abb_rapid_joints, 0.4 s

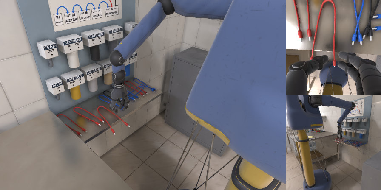R joints 88 4 -126 94 -54 -6 -96, 661 102 846, 3 0 -100, 8 -100 0, 27, tips 0 -25 176, 15 24 178, -15 24 178. Torso joints 896. Base. Camera -124 678 1644, 58 -58 -57, -69 -73 4
MoveAbsJ [87.7,4.1,-125.6,93.8,-54.3,-6.4,-95.5], vmax, fine, tool0;
g_MoveTo 27.3;
Set_thumb [0.0,-25.5,176.1];
Set_index [15.2,24.3,177.8];
Set_middle [-15.2,24.4,178.3];
Set_torso [895.6];
Set_base [0.0,0.0,0.0];

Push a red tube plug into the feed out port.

MoveAbsJ [85.1,4.4,-128.1,98.5,-52.0,-14.2,-96.7], vmax, fine, tool0;
g_MoveTo 28.9;
Set_thumb [0.0,-25.7,176.2];
Set_index [15.2,25.0,178.6];
Set_middle [-15.2,25.4,178.2];
Set_torso [898.8];
